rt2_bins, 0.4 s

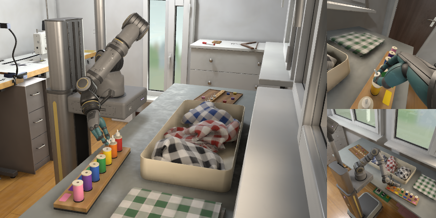R 252 -423 108, 54 6 -84, 12 -99 1, 3, tips 13 28 104, 13 51 105, 6 37 53. Base. Camera 733 -1362 580, -27 91 -32, 95 30 2

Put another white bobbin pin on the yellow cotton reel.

0 127 128 126 136 70 125 255 128 128 128 128 128 128 128 128 128 128 128 128
